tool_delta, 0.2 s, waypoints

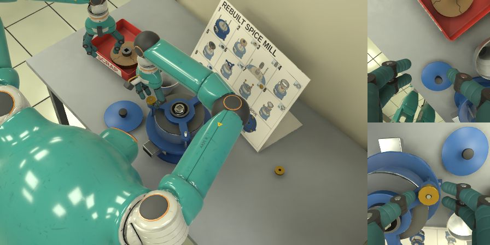R -86 1212 929, 0 100 0, -66 0 75, 36, tips 0 -27 145, 12 26 146, -12 26 146. L -236 1179 1095, 0 100 1, 100 0 7, 49, tips 0 34 145, 12 -32 147, -12 -32 146. Base. Camera 1382, 1 82 57, 100 -1 0

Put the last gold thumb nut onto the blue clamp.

R500500494500500500501t500500500i500500500m500500500 L500500500500500501501t500501500i500500499m500499500 B500500500
